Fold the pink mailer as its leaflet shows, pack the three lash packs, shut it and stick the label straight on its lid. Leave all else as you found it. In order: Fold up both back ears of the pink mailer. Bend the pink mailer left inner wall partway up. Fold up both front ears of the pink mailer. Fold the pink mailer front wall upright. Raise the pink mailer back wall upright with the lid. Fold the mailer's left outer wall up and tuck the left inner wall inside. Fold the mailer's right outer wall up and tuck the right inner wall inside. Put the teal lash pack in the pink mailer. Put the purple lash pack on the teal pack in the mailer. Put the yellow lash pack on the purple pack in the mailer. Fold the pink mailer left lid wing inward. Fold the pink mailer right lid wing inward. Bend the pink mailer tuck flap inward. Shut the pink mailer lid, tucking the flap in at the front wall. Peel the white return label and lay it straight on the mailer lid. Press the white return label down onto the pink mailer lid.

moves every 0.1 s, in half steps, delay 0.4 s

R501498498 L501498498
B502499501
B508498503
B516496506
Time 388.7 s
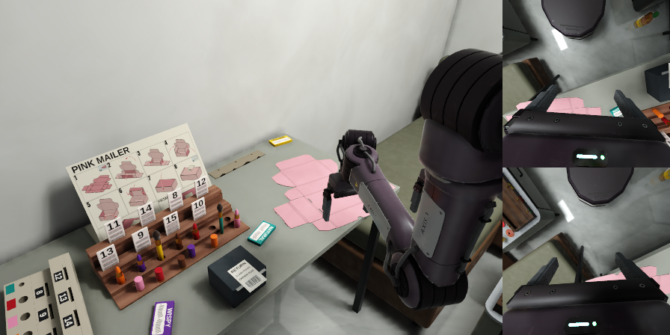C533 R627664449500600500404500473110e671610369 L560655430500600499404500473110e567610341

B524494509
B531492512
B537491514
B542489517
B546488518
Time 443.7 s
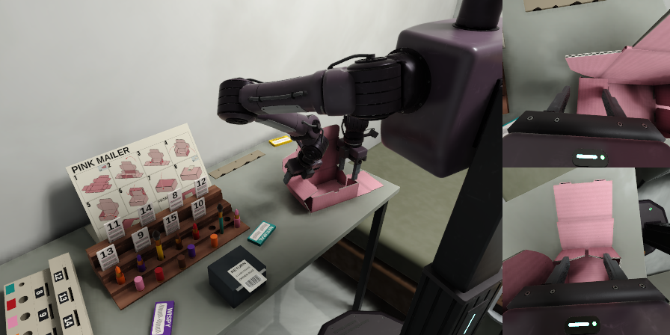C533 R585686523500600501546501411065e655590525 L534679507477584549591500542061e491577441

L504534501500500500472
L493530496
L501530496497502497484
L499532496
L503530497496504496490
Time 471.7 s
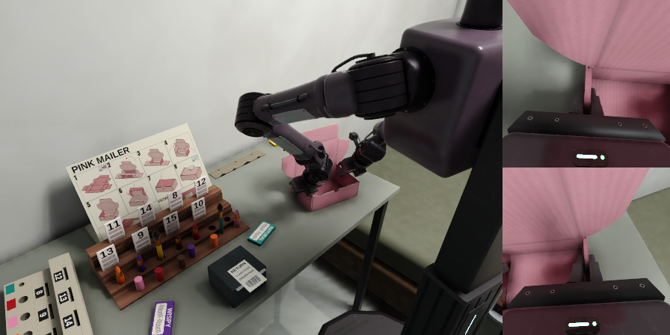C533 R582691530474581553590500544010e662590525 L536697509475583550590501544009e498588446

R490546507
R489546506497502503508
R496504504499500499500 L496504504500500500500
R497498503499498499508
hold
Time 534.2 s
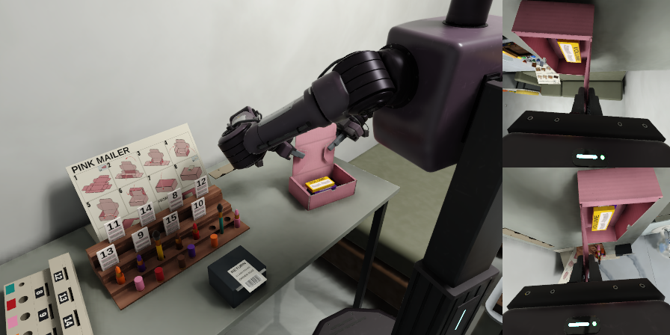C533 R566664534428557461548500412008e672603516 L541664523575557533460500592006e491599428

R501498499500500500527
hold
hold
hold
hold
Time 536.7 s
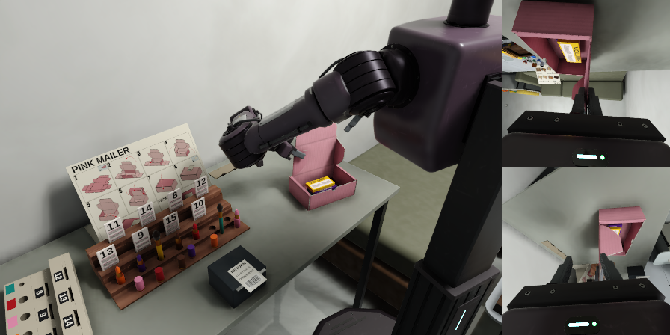C533 R577647552447585491539515409054e678590522 L541664523575557533460500592006e492599428

R435490467526506475500e392450530
R437490468525506474500e376444521
R438488466523506475500e367440507
R444488469522506477500e370440492
R467492480514504485500e416460490
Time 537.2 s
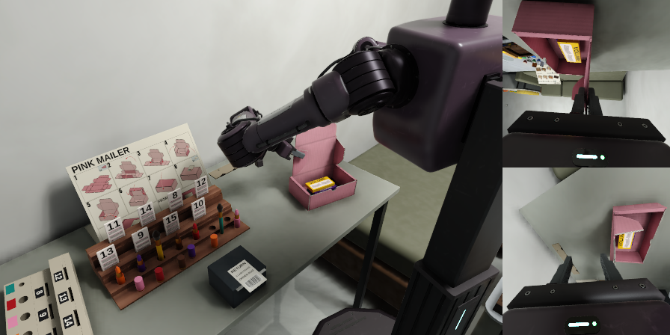C533 R559644546469594515539527412054e654581531 L541664523575557533460500592006e491599428

R491496492
R506498500500500500500
hold
hold
hold
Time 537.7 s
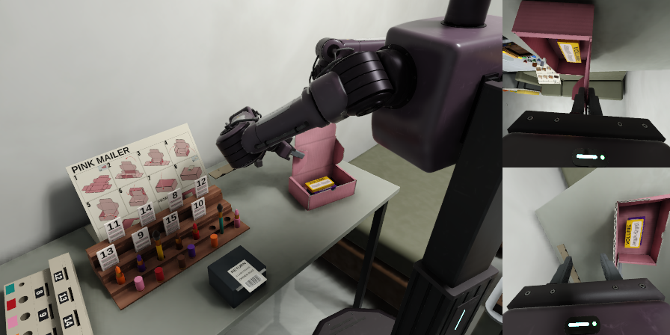C533 R547642540486594531541534415054e629569531 L540664523575557533460500592006e491599428

R500498494
hold
hold
hold
R512498481e503490503
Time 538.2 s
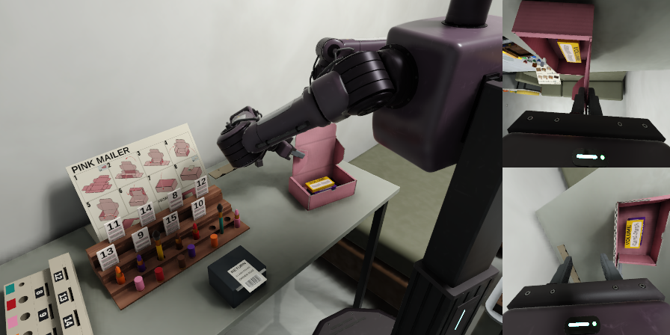C533 R547642540485594531541534415054e629569531 L541664523575557533460500592006e491599428

R520500464e504482504
R523504461e504482504
R523510461500498500500e504482504
R520520464e499484501
R519530468e499488501
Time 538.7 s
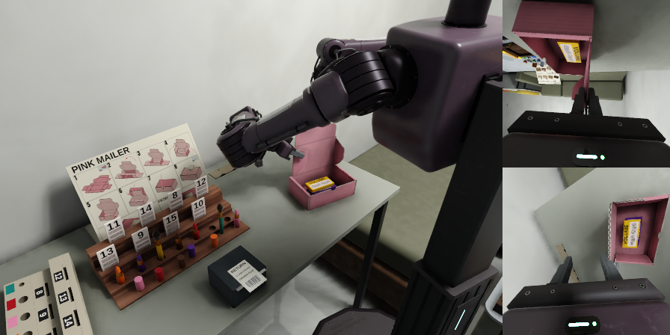C533 R549642537485594531541534415053e630567532 L541664523575557533460500592006e491599428

R515538478e493490499
R510540487e489490498
R506536497e491500497
R504528501
R504516501
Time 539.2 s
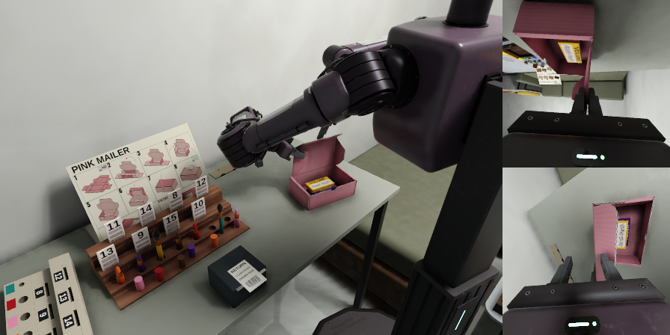C533 R553647529485594531542534416053e630562532 L541664522575557533461499592006e491599428

R503506500
R504492498
R503476500e497474503
R495462506e489456500
R488458513e486452495
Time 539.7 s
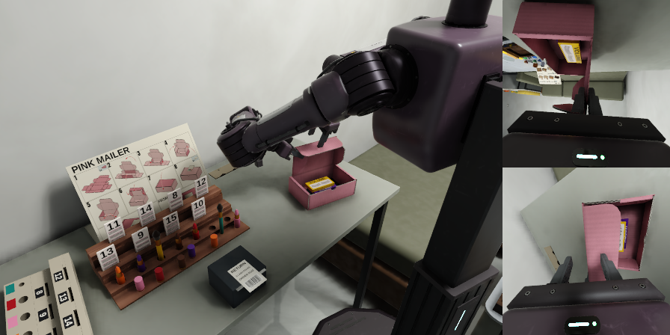C533 R553652528485594530542534416053e629562532 L541664523575557532461500592006e491599429

R489470509e487470496
hold
hold
hold
hold
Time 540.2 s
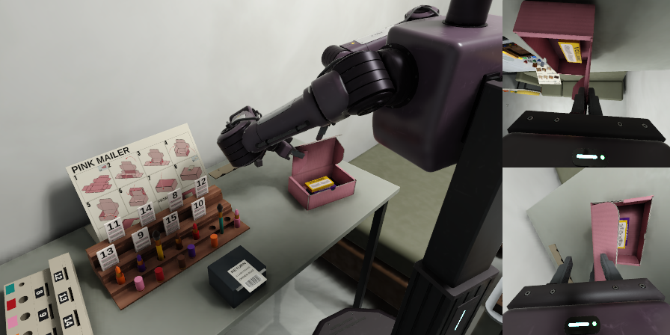C533 R551644530485594531542534416054e627553531 L540664523575557533460500592006e491599429

hold
R506498500
hold
hold
hold
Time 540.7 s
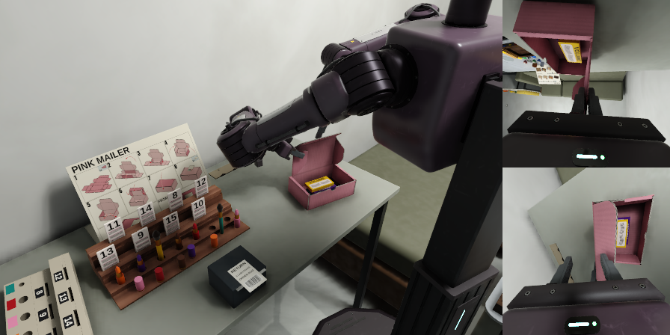C533 R551644530485594531542534416054e627553531 L541664523575557533460500592006e491599428

L504498498500500500527
hold
hold
hold
hold
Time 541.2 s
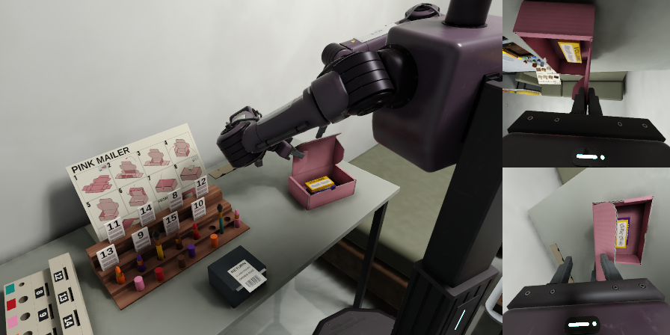C533 R551644530485594531542534416054e627553531 L541664523575557533460500592006e491599428

R503500500
hold
hold
L503500494500496500516
L502498489500492500500
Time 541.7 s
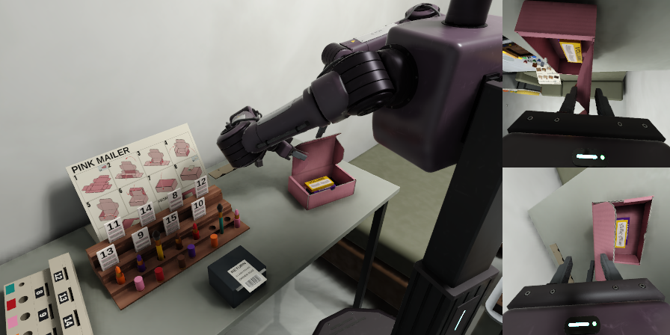C533 R551644530485594531542534416053e627553531 L541664523575557533460500592033e491599428

L495498482500492500500
L487496476
L472494471
L454490467
R494496495 L441500475499500501496
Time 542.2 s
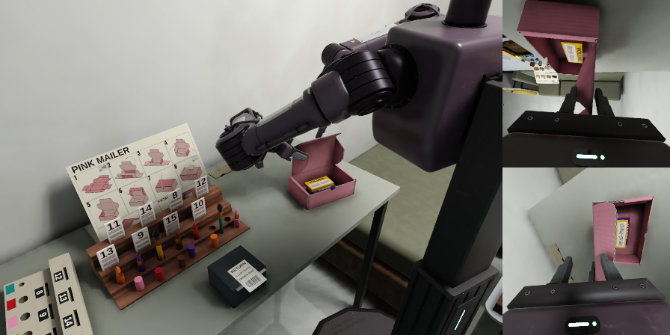C533 R551644530485594531542534416053e627553531 L540664521574557535457500590033e491599426

R481494488 L437520491494500503500
R471494484 L451538511482502505500
R468494484e463492484 L472548526469504509500
R468494484e463482481 L494550533462504514496
R471492484e461482480 L506550528458504515500
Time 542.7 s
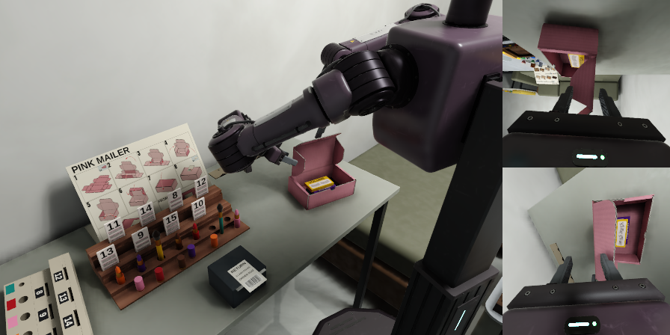C533 R549643529485594531542534416054e625553531 L527665514573559535456501590048e487595421

R478492485 L516546524468504514496e566476625
L527542520e559488586
L536542515497500503496e554508554
L543540510
L537532507500498500496
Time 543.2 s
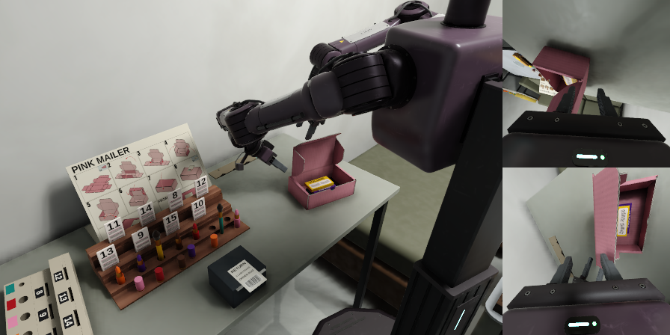C533 R541642525485594531542534416054e617551527 L523678522568572513458524587037e495593445

L536526506501500501500
R504502504 L531524505500500503496
L530522503
L528520505503500503496
hold
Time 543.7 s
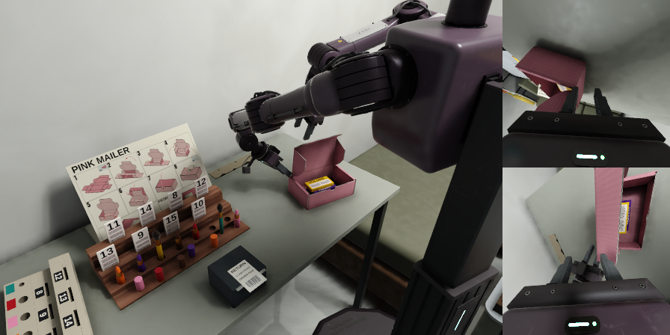C533 R539642524485594531542534416054e615550526 L528686525567573511457527586030e507593459

L524520506504498501496
hold
R504498501 L526520508506498503496
hold
L526520505506498500496
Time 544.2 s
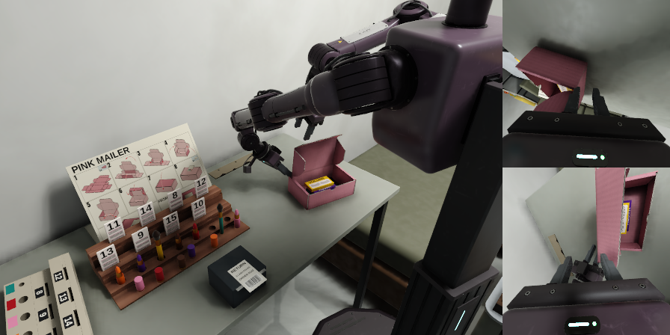C533 R540642524485594531542534416054e615550526 L529686525567574508458528586020e509593461

hold
L511506500503498500497
hold
L500496492501500501497
hold
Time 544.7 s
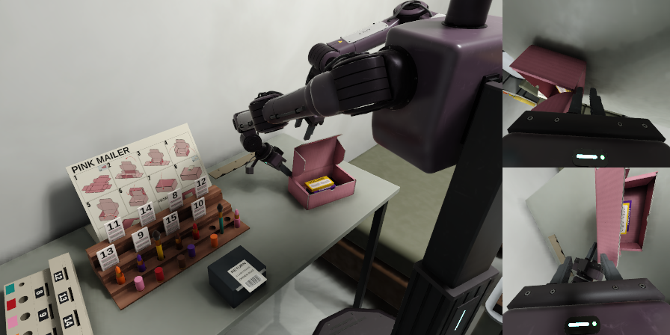C533 R540642525485594530542534416054e616550526 L533689526567574509458527587013e510595461

L504496496500500500497
hold
hold
hold
hold
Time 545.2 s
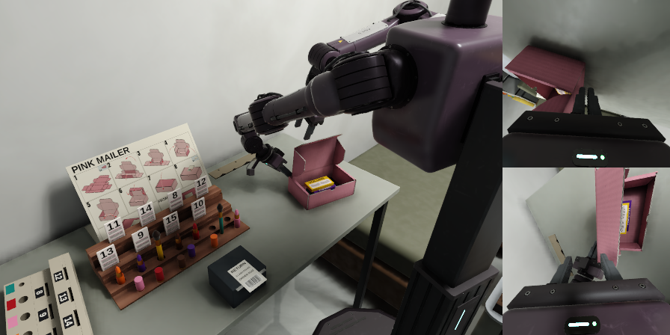C533 R540642524485594531542534416054e615550526 L532689526567574510458526587000e509595460

L505494491
hold
hold
hold
R507504496500502500500 L510496493
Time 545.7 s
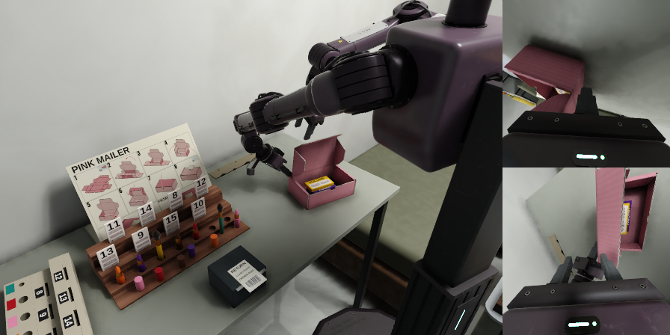C533 R540642525485594531542534416054e615550526 L532689526567574510458526587000e508595460

R512508490 L512496490
R514512483 L512498484
R515516478 L509498484
R519522465
R523528455
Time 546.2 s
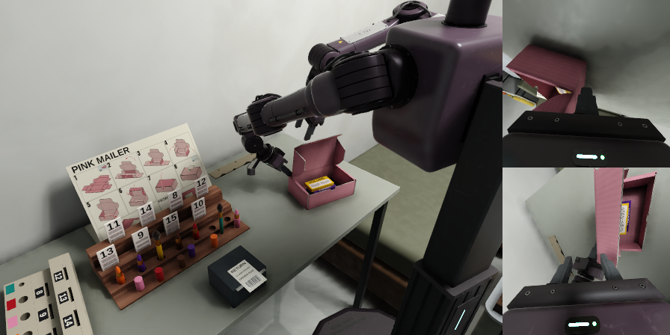C533 R540643524485594531541534415054e615550526 L533688525567574510458526587000e508595459

R527538451 L505498494
R527546451
R523554458
R519560465e487534490
R513560477e487530490
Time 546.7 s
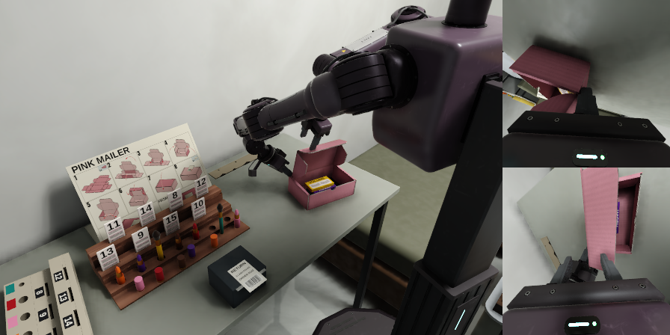C533 R546650514485594531541534415053e614555526 L534689524567574510458526587000e505596455

R508554486 L506498497500502500500
R504548493
R504544496
R503536497
R503532497
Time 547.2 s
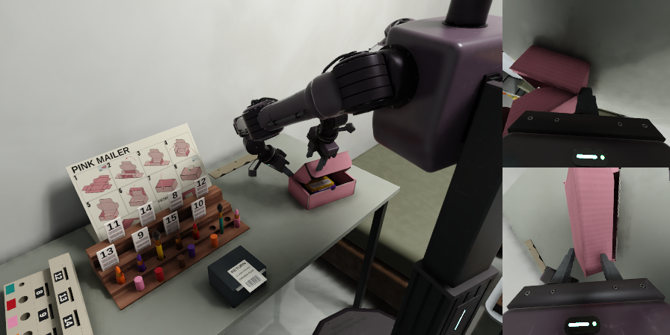C533 R550665506486594530541534415054e611564524 L534689524567574510458526587000e505596455

R503530497
R503526497501500501510
R504524496
R504520496503502503524
R503514497
